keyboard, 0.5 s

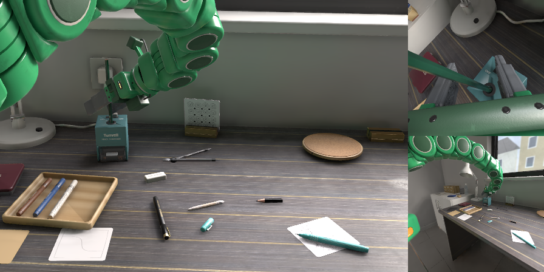R -217 368 978, -76 57 32, 54 27 80, 56. Camera 489, 1 41 91, 100 -1 0

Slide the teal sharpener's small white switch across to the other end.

> d15 r22 s7
